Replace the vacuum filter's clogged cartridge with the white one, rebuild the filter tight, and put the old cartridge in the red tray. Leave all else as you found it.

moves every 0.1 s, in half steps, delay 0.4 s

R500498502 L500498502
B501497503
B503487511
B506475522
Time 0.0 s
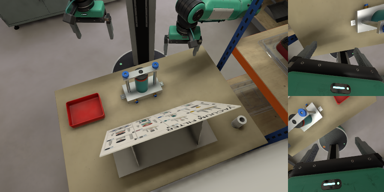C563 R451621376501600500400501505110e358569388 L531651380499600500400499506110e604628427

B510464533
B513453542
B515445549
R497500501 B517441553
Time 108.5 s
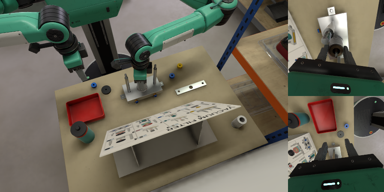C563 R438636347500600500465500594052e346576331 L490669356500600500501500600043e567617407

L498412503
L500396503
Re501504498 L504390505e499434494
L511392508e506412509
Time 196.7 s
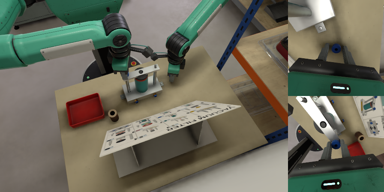C563 R477645351500600500490500401026e386586327 L526686374500600500518500598041e583592437

R497502500498614499500e499480504
R497502500498614499500
R497502500498614499500
R496502502498616499500e502478507
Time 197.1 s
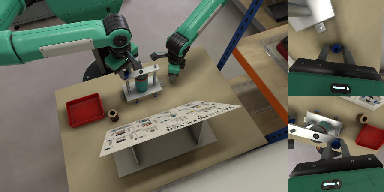C563 R477645351500600500425500434026e386582327 L526686374500600500518500598041e583592437

R498502503498616499500
R498502503498614499500
R498502503500614497500e504476508
R498502503500614497500
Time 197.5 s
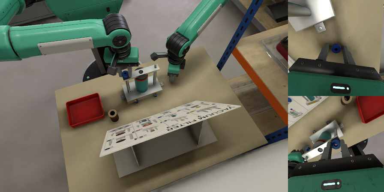C563 R477645351500600500401500511026e386578328 L526686374500600500518500598041e583592437

R498500503498614499500
R498500503498614499500
R498500503498616499500e508470513
R498500503498616499500
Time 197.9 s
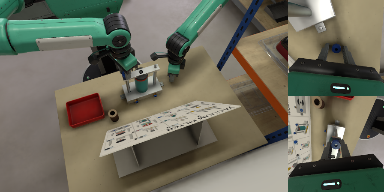C563 R476645351500600501442500582026e387573330 L526686374500600500518500598041e583592437

R499500502498614499500
R499500502498614499500e511466518 L497498500500500500460
R499500502498614499500
R499500502498614499500 L499498502
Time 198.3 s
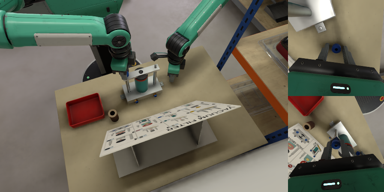C563 R476646351500600501523499597026e387567332 L526686374500600500518500598041e583592437

R499500502498612499500
R499500502500614500500e516462525
R499500502500614500500
R499498502498614499500
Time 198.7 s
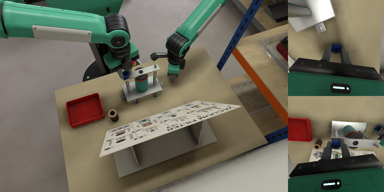C563 R476646351500600501588499547026e389560336 L526686374500600500518500598026e583592436

R499498502500614500500
R499498502500606500500
R499498502498566499500
R499498502500524500500
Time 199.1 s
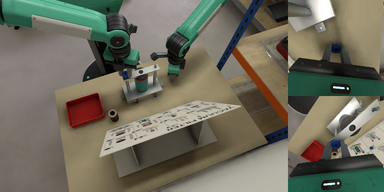C563 R477646351500600500594500466026e392551341 L526686374500600500518500598026e583592437

hold
hold
R499498502500498500510
hold
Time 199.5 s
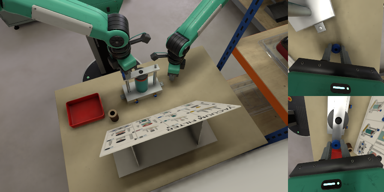C563 R477646351500600500557500418026e395544347 L526687374500600500518500598026e583592437

hold
hold
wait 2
R496498502500492500500
R496498502500450500500
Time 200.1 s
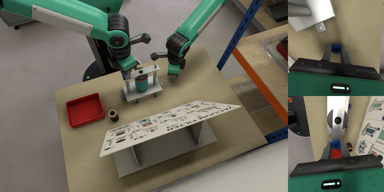C563 R477646351500600500557500418032e395544347 L526686374500600500518500598026e583592437

R497500500500406500500
R496500499500384500500 L497498500
R496500499500380500500
R496498502500380500500e489542472
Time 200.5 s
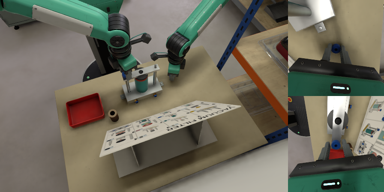C563 R477646351500600500559500419036e395544347 L526686374500600500518500598026e583592437

R496498502500380500500
R497500500500380500500
R497500500500380500500
R499500502500380500500e496536482
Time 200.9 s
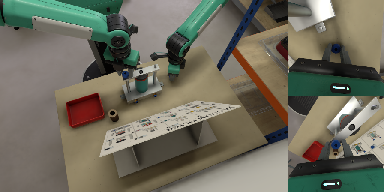C563 R477646351500600501599500483036e391553340 L526686374500600500518500598026e583592437

R499498502500380500500
R498498503500380500500
R497498500500380500500
R497500500500380500500e497530488
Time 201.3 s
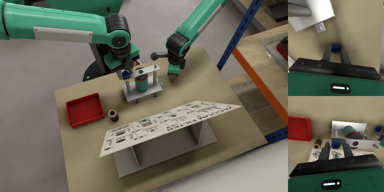C563 R476646351500600501575500566036e389562335 L526686374500600500518500598026e583592437

R497500500500380500500
R498498503500382500500
R498498503500382500500
R497500500500378500500e499528492
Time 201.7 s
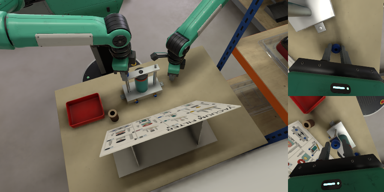C563 R477646351500600500495500600036e387569332 L526686374500600500518500598026e583592437

R497500500502380501500
R498498503500382503500
R498498503500382500500
R499498502500380500500e501520496
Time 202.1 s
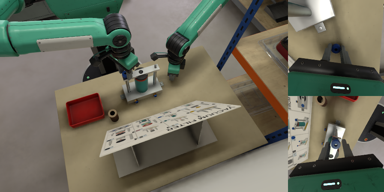C563 R477646351500600500419500559036e387575329 L526686374500600500518500598026e583591437

R497500500500388500464
R497498500500430500500
hold
hold
